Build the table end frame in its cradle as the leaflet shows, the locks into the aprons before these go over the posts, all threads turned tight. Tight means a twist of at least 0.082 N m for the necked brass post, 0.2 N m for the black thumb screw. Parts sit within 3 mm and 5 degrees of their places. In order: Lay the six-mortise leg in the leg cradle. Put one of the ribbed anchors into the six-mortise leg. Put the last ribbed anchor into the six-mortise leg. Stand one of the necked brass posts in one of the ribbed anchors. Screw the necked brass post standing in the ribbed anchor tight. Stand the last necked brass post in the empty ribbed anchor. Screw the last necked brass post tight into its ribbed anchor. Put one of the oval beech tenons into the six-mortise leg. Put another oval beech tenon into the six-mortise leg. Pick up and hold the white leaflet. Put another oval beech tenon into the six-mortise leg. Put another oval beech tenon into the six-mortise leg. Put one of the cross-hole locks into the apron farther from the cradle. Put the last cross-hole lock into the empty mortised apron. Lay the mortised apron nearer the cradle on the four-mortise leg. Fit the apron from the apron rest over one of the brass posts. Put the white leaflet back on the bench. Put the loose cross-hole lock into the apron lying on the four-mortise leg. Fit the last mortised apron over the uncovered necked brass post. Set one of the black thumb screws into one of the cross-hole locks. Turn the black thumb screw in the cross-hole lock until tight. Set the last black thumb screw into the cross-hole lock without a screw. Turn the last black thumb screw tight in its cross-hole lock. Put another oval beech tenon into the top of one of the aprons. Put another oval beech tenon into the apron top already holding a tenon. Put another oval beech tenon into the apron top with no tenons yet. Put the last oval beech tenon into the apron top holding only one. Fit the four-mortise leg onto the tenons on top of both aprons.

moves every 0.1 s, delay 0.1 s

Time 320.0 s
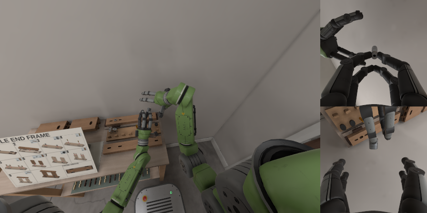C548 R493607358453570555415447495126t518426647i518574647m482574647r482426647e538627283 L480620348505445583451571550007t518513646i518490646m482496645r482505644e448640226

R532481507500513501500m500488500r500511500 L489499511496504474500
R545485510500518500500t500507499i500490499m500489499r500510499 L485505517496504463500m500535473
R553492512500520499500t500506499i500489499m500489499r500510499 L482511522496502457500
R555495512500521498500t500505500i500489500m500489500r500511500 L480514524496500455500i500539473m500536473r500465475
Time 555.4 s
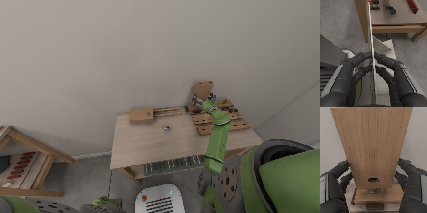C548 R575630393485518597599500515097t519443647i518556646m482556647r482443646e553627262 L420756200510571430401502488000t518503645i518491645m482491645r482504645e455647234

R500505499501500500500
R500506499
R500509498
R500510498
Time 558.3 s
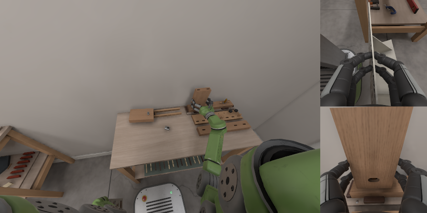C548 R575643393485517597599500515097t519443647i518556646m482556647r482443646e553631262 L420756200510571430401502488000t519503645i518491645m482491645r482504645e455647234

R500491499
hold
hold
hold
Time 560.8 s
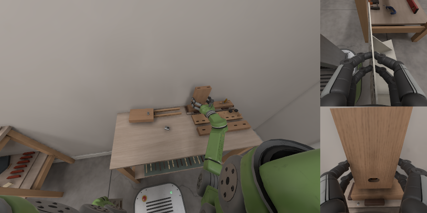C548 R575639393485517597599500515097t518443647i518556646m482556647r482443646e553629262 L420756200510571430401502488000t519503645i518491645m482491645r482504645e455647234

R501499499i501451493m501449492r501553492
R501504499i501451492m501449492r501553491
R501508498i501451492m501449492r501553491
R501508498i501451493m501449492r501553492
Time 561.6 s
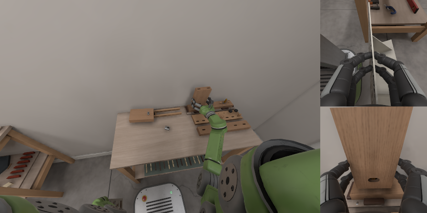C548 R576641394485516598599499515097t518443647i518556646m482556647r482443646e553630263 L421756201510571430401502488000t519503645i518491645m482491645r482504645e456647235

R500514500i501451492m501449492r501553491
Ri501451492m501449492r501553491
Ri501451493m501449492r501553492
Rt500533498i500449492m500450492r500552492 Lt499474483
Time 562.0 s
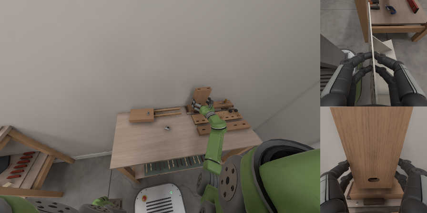C548 R576641394485515598599500515097t519443647i518556646m482556647r482443646e553631264 L421756201510571431401502488000t519503645i518491645m482491645r482504645e456647235

hold
R500513500
R500510500
R500505500
R500500500
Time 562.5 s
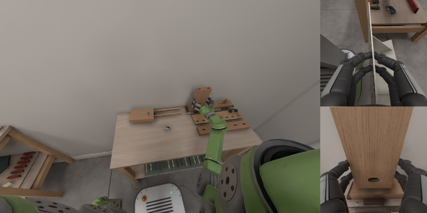C548 R576641394485515598599500515097t519443647i518556646m482556647r482443646e553631263 L421756201510571430401502488000t518503645i518491645m482491645r482504645e456647235

R500494500
R500491499
R500489499
hold
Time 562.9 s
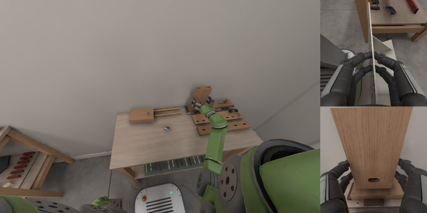C548 R576639393485517597599500515097t518443647i518556646m482556647r482443646e553630262 L420755200510571430401501488000t518503645i518491645m482491645r482504645e455647234

hold
hold
R500498499
hold
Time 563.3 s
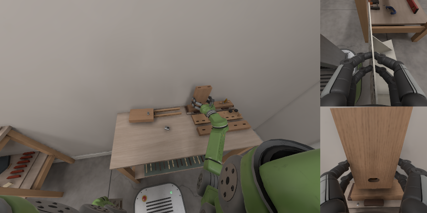C548 R576638393485517597599500515097t518443647i518556646m482556647r482443646e553629262 L420756200510571430401502488000t518503645i518491645m482491645r482504645e455647234

hold
hold
R499506498
R498512498
R498512499
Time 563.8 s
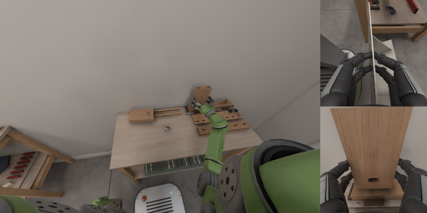C548 R575640393485517597599499515097t518443647i518556646m482556647r482443646e553630262 L420756200510571430401502488000t518503645i518491645m482491645r482504645e455647234

R499507499
R500503499
R500503499
R500505499
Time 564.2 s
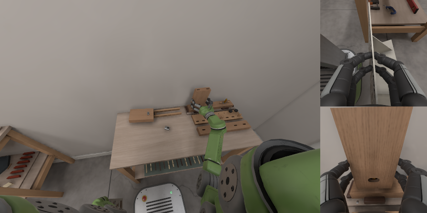C548 R575643393485517597599500515097t518443647i518556646m482556646r482443646e553631262 L420756200510571430401502488000t518503645i518491645m482491645r482504645e455647234

R500507499
hold
hold
R500502499
R500497499
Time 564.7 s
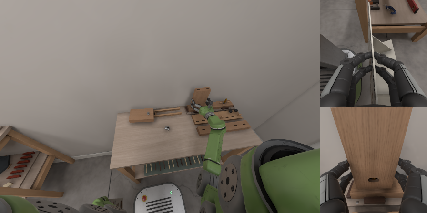C548 R575643394485516598599500515097t519443647i518556646m482556646r482443646e553631263 L421756201510571430401502488000t518503645i518491645m482491645r482504645e455647235

R500490499
R500484499
R500482499
R499487498
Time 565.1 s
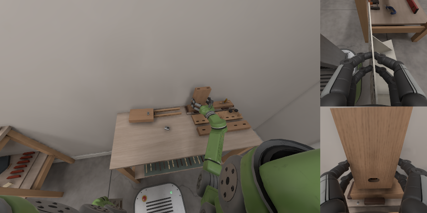C548 R575640393485517597599500515097t518443647i518556646m482556647r482443646e552630261 L420756200510571430401501488000t518503645i518491645m482491645r482504645e455647234

hold
R500496499
hold
hold
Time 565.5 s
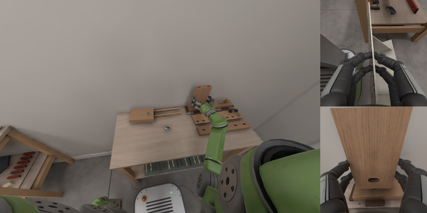C548 R575637393485517597599500515097t518443647i518556646m482556647r482443646e553629262 L420756200510571430401502488000t518503645i518491645m482491645r482504645e455647234

R501508499
R501516500
R501515499
R500507499
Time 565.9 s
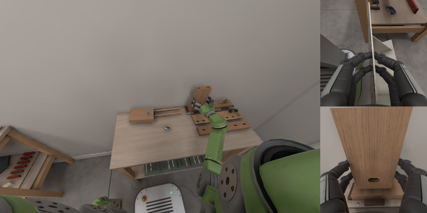C548 R575641393485517597599499515097t518443647i518556646m482556647r482443646e553630262 L420756200510571430401502488000t518503645i518491645m482491645r482504645e455647234

R500503499
R500503499
R500505499
R500507499
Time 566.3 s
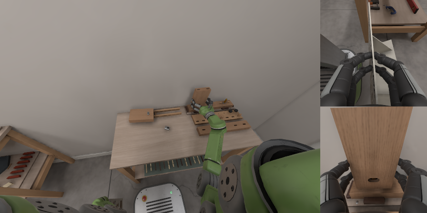C548 R575643393485517597599500516097t518443647i518556646m482556646r482443646e553631262 L421756200510571430401502488000t518503645i518491645m482491645r482504645e455647234

hold
hold
R500501499
R500496499
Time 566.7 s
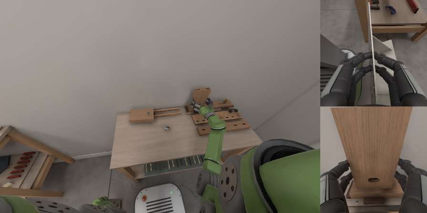C548 R576643394485516598599500515097t519443647i518556646m482556646r482443646e553631263 L421756201510571430401502488000t518503645i518491645m482491645r482504645e455647235

R500488500
R500481500
R500479499
R500485498
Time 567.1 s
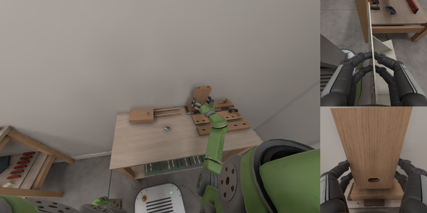C548 R575638393485517597599500515097t518443647i518556646m482556647r482443646e553630262 L420756200510571430401501488000t518503645i518491645m482491645r482504645e455647234

R500492498
R500496499
hold
hold
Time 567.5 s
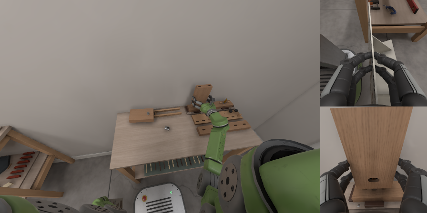C548 R575636393485517597599500515097t518443647i518556646m482556647r482443646e553629262 L420756200510571430401502488000t518503645i518491645m482491645r482504645e455647234

R500510498
R499520497
R500519497
R500508499
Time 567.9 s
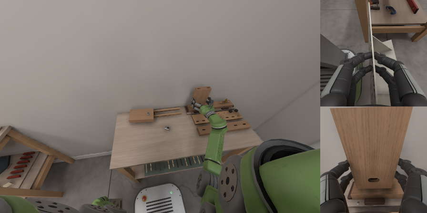C548 R575641393485517597599500515097t518443647i518556646m482556647r482443646e553630262 L420756200510571430401502488000t518503645i518491645m482491645r482504645e455647234

R500503499
R500503499
R500505498
R500506498
